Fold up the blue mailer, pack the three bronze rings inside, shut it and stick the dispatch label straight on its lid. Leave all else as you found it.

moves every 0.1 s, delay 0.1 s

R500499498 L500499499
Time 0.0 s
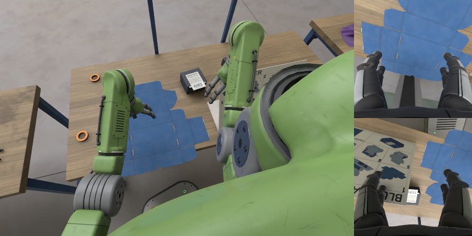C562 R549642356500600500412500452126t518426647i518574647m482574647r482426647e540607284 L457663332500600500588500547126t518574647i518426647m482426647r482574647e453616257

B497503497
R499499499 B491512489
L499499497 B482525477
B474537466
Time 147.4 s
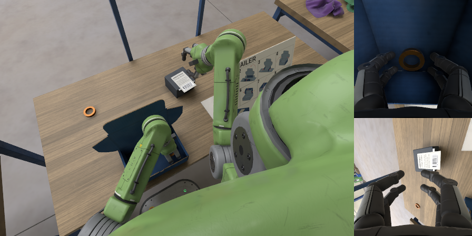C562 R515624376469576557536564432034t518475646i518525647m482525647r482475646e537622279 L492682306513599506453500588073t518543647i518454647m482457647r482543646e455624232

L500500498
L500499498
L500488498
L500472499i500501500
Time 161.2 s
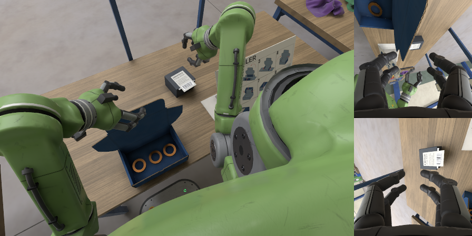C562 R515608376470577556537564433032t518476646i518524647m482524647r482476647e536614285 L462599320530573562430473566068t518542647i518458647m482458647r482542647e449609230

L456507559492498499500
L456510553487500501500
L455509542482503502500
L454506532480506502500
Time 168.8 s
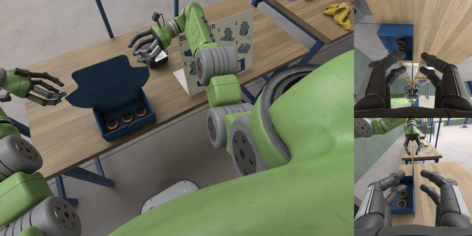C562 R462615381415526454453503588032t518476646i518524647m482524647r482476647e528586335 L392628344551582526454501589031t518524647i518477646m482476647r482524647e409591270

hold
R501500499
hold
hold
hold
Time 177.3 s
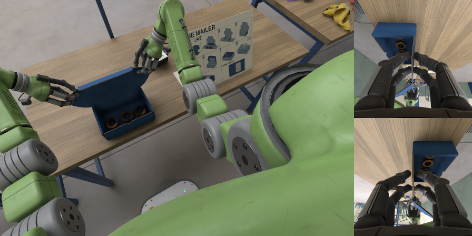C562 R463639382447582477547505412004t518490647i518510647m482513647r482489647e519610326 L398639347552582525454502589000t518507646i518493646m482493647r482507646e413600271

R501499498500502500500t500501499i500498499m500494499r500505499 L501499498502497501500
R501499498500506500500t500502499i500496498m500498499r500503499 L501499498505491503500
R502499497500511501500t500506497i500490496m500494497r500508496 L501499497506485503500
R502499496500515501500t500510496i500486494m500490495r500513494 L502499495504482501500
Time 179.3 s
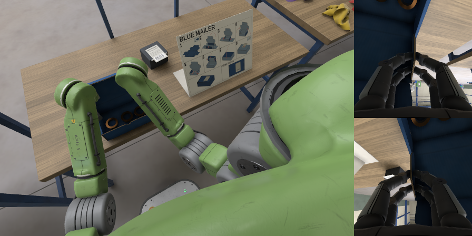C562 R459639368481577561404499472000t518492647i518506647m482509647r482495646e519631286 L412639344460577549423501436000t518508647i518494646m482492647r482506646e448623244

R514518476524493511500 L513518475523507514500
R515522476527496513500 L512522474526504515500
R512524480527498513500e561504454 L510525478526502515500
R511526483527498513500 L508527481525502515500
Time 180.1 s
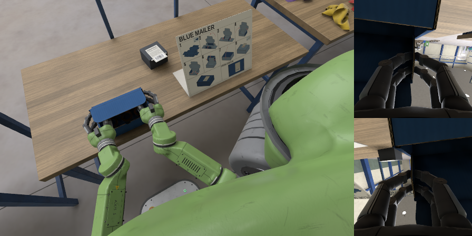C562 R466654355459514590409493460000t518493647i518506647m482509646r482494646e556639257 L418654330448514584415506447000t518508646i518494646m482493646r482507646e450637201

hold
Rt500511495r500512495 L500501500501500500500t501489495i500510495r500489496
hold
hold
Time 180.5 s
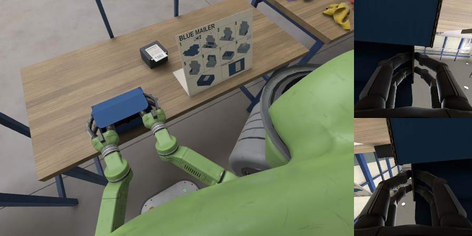C562 R466655354458509590409493459000t518493647i518507647m482507646r482493646e557639257 L419655330449509586414507449000t518508646i518494646m482494646r482508646e450638200

hold
Ri500488495m500488495
Rt500505498i500494498m500494498r500506498
Rt500499500i500500499m500501500r500500501
Ri500501500r500499500
Rt500498500i500501500m500502500r500498500
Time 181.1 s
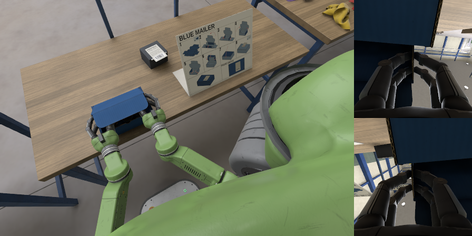C562 R466655354458509590409493459000t518491647i518508647m482509647r482492647e557639257 L419655330449509586414507449000t519507646i518493646m482494646r482508647e450638200

Ri500502500m500502500r500498499
Rt500497500i500504500m500503500r500497500
Rt500492499i500510500m500509500r500491499
Rt500485499i500514500m500514500r500487500
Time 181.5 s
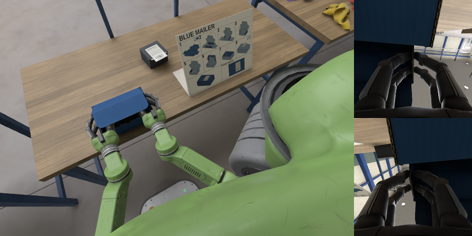C562 R466655354458509590409493459010t518486647i518512647m482512646r482488647e557639257 L419655330449509586414507449000t519507646i518493646m482494646r482508646e450638200

Rt500484498i500514500m500514500r500486500 L500501500
Rt500491500m500509500
Rt500498500
Rt500502501
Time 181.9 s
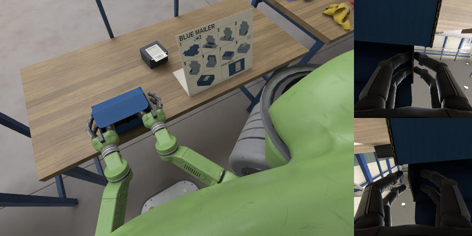C562 R466655354458509590409493459037t518472646i518525647m482525646r482475647e557639257 L419655330449509586414507449000t519507646i518493646m482494646r482508646e451638200

R502499498500499498500
R504497496500497496500t500501500
R508495489500496496500
R511494482499498497500
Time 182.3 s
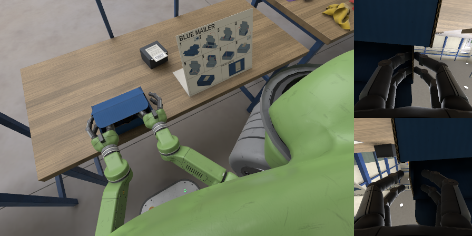C562 R468654352456511589410497456036t518474647i518526647m482526646r482474647e559638255 L419655330449509586414507449000t519507646i518493646m482494646r482508646e451638200

R513494476
R513494474
R515482469497497499500
R517462465492492496500
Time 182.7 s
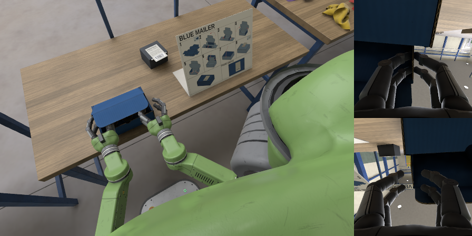C562 R473650341454514588411497454036t518474647i518526647m482526646r482474647e571634253 L419655330449509586414507449000t519507646i518493646m482494646r482508646e451638200

R514454474489490492500
R507457491489489489500e500479477 Le500501500
R501463504489489487500 Lt500490495i500512495m500511495r500488495
R494468509490487485500
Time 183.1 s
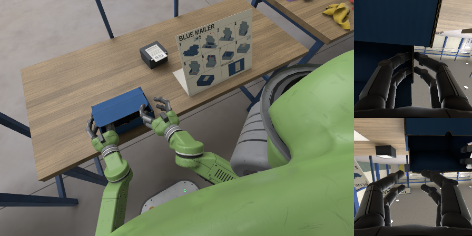C562 R477636335447532579417500444036t518474647i518526647m482526646r482474647e576627248 L419655330449509586414507449000t519507646i518493646m482494646r482508647e450639200

R481476510493480482500
R471481512495473479500
R470486508498469477500
R474489501499467475500
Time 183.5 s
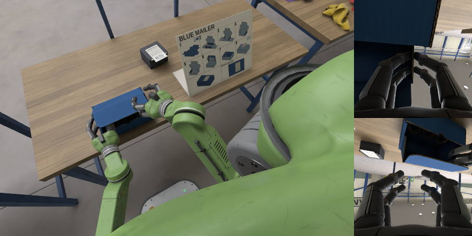C562 R468627339438557554444517419036t518474647i518526647m482526646r482474647e551628254 L419655330449509586414507449000t518507646i518493646m482493647r482507646e451639200

R477495501499466472500
R477499506498467470500
R473502512496470470500
R469502516494473472500
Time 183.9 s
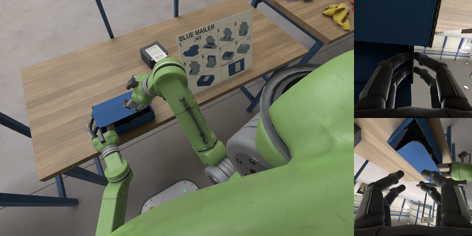C562 R457627340448581525495526404036t518474647i518526647m482526646r482474647e530621277 L419655330449509586415507449000t518507646i518493646m482493647r482507646e450639200

R467503515491476474500
R467507508489479475500
R468510502488481475500
R472511499489483474500
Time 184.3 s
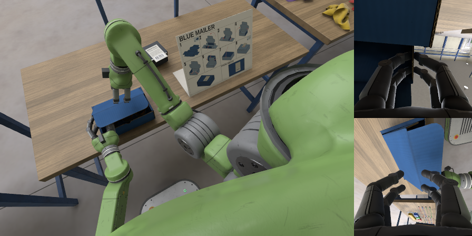C562 R446628344472596502529510405036t518474647i518526647m482526646r482474647e514607293 L419655329449509586415507449000t518507646i518493646m482493647r482507646e451639200

R475511498491485473500
R482513497494489478500
R492517498498495489500e480488506
R500518498500499497500e497503500
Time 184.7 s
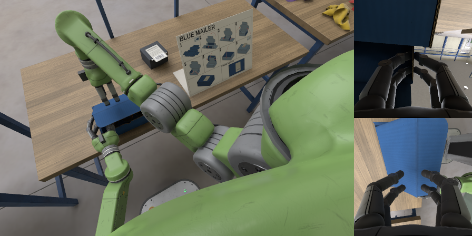C562 R438634343506599488546486412036t518474647i518526647m482526646r482474647e494588304 L420656329449509586414507449000t518507646i518493646m482493647r482507646e451639199

R503510499e501505499
Lt500490495i501512494m501513494r501490495
hold
hold
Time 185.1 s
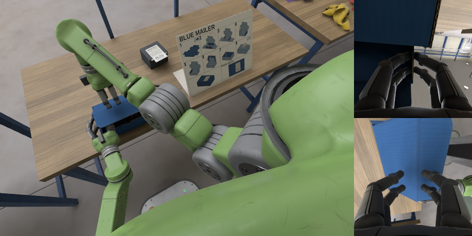C562 R438637343506599488546487412036t518474647i518526647m482526646r482474647e493589304 L419656329449509586414507449000t518507646i518493646m482493647r482507646e451639200

hold
hold
R502500500
hold
hold
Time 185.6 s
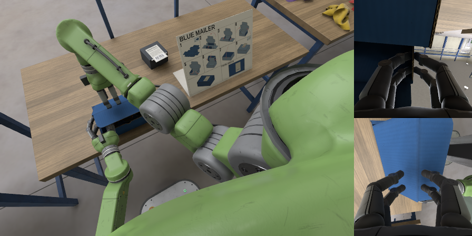C562 R438637343506599488546487412036t518474647i518526647m482526646r482474647e494590304 L419656329449509586414507449000t518507646i518493646m482493647r482507646e451639200

hold
R501500499 Lt500495498i500506497m500506497r500495498
Lt500501500i500501500m500501500r500499500
Li500499500m500499500r500501500
Lt500501500i500498500m500498500r500501500
Lt500501500i500497500m500498500r500502500
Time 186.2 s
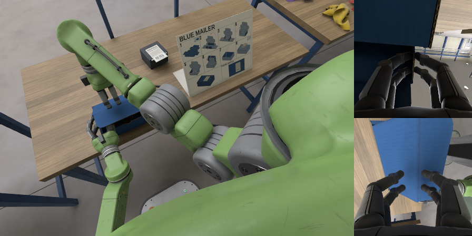C562 R438637343506599488546487412036t518474647i518526647m482526646r482474647e494590304 L419656329449509586414507449001t518509647i518492646m482492647r482509647e451639200

Lt500502500i500497500m500497500r500503500
Lt500508499i500492500m500491500r500508500
Lt500509499i500492500
Lt500508499r500506500
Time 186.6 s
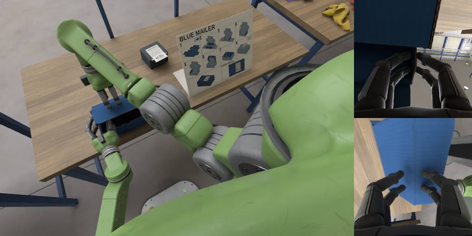C562 R438637343506599488546487412036t518474647i518526647m482526646r482474647e494590303 L419656329449509586414507449013t518515647i518487646m482486647r482514646e451639199

Lt500503500
L501498498498501501500t500499500
L502496495496503502500
L505493490494504501500
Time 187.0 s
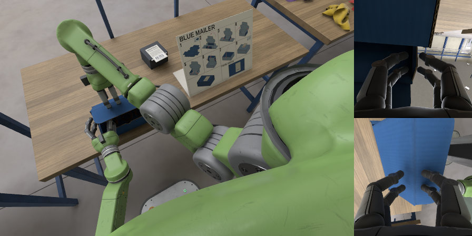C562 R438637343506599488546487412036t518474647i518526647m482526646r482474647e494590303 L419656329451511586413504450021t518519646i518482646m482482647r482518647e451638198

L509490483495503499500
L513490477497501499500
L515492474
L505497477495498495500
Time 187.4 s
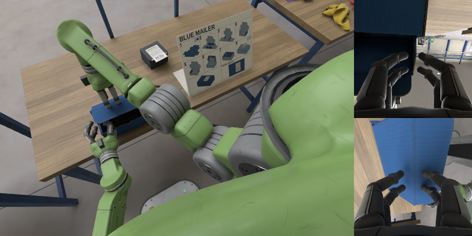C562 R438637343506599488546487412036t518474647i518526647m482526646r482474647e494590303 L424652320453516587412503452020t518518646i518482646m482482647r482518647e449634189

L485503483489494486500
L471507490484492480500
L470509498482495478500
L475509507483501479500
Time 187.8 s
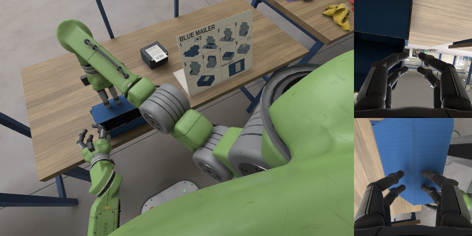C562 R438637343506599488546487412036t518474647i518526647m482526646r482474647e494590304 L416655316452539578418511444020t518518646i518482646m482482647r482518647e453631189

L478509513484504480500
L477508520485509480500
L474507530487518480500
L471505537490525481500
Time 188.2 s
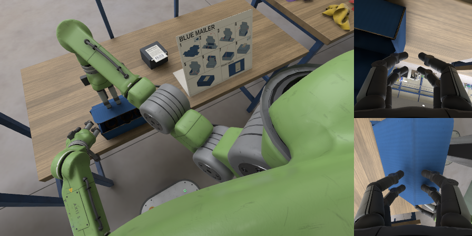C562 R438637343506599488546487412036t518474647i518526647m482526646r482474647e493590304 L405661324478569569416524450020t518518646i518482646m482482647r482518647e455632214

L469508539492526482500
L468513537492524483500
L473513534492520483500
L481507531491515484500
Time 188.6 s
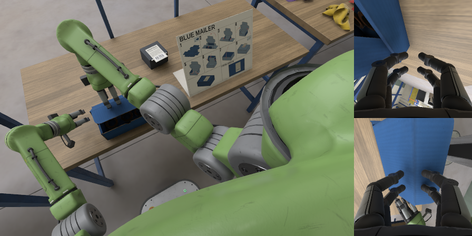C562 R438637343506599488546487412036t518474647i518526647m482526646r482474647e494590303 L394665337515576563411539474020t518518646i518482646m482482647r482518647e439630236

L488503529490511485500
L490502528490509486500
R503502498505500503500 L503494534488505487500
R504506497515501508500e519528478 L524482545484498489500e483450554
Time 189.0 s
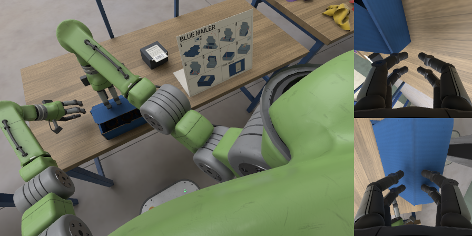C562 R439637342505599491546489412036t518474647i518526647m482526646r482474647e495591302 L391667351543578546420556481020t518518646i518482646m482482647r482518647e415612264

R506510494524501513500 L537488545483493494500
R507512492530501516500e540552457 L537512533485493499500e504479526
R507515493533500517500 L528532515488497500500
R504517496534500518500 L519531501489501499500
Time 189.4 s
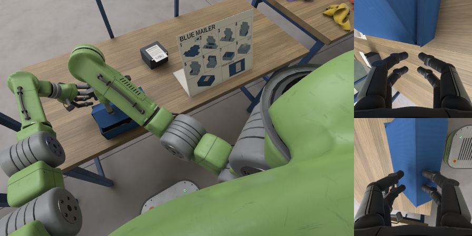C562 R439640341488597523544526414037t518474647i518527647m482527646r482474647e505604290 L402667364545583533425555464020t518518646i518482646m482482647r482518647e414601278

R501515499534500517500i500498499 L511518496492502498500
R501514500532500516500 L506511494496502499500
R502513498526500514500m500498501 Lt501500501
R504516494519500510500i500498500m500497501 Li500500501
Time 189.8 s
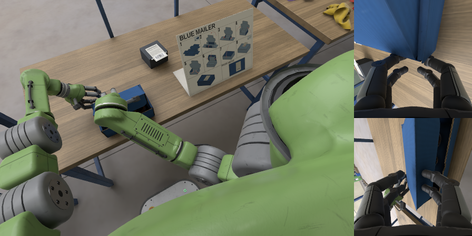C562 R439645341469573561533569435036t518474647i518526646m482528646r482474647e524623275 L406673364548585524425553461021t518518646i518481646m482482647r482518647e414596285

R506517490514500507500i500500501
R507519489510500505500
R506520489508500504500 Li500502500
R505519491507500503500
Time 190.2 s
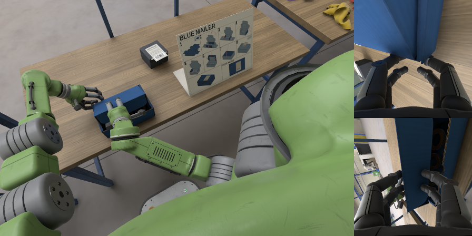C562 R441651338463558572527581448037t518473647i518526647m482526647r482473647e536629269 L406673363547585524425553461021t519518647i518481647m482482647r482518647e414596285

R504516493502500501500t500502500
R504514494495500498500
R503511495484501492500t500503500r500502500
R503508495472501485500r500503499
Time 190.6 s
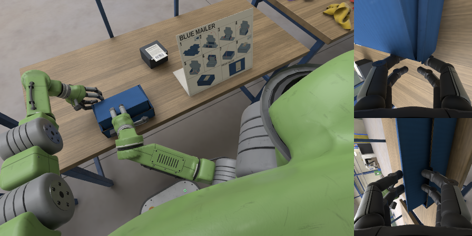C562 R443657335463559571527580447038t518472647i518526647m482527647r482472647e540630268 L406673363547585524425553461020t519518647i518482647m482482647r482518647e414596285

R502506495463500481500t500503499m500497499
R502506495460499479500t500503499m500500499
R501506497463499480500
R501507499469499483500
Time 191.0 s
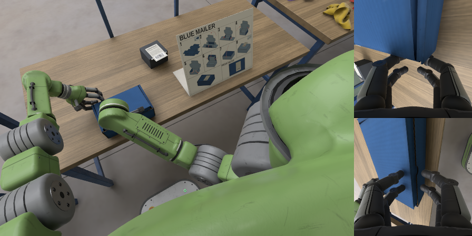C562 R444662332486595527544530415035t518476646i518526647m482525646r482473646e519619279 L407674363547585524425553461020t519518647i518482647m482482647r482518647e414597284

R501507499478500489500t500499500m500501500r500503500
R502506499489500495500
R502504499 Li500501499
hold
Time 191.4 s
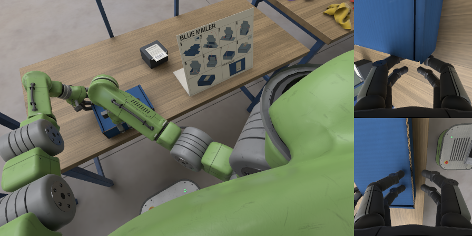C562 R445664331495600508546509412035t518475646i518526647m482526646r482474646e512614285 L407674363547585524425553461020t519518647i518482647m482482647r482518647e415597284

hold
Li500499500
hold
R502500499t500504500i500494499m500496500r500505500 L499495499t500501500i500497501m500499500r500501500
R502493498 L495489499
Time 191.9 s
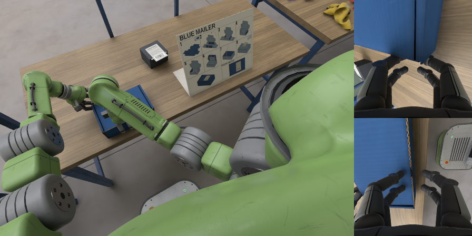C562 R444664331495600508546509412035t518475646i518526647m482526646r482474646e512614285 L407674363547585524425553461019t519518647i518483646m482482647r482518647e415597284

R501482498t500504500i500495500m500496500 L488480498e493493499
R500470499t500504500i500496500m500496500r500504500 L482471497e490489501
R505469509499499498500t500504500i500496500m500496500r500504500e496490503 L485466503502493499500e495495495
R511477526496498495500t500504500i500495500m500496500r500504500 L498465515507482497500
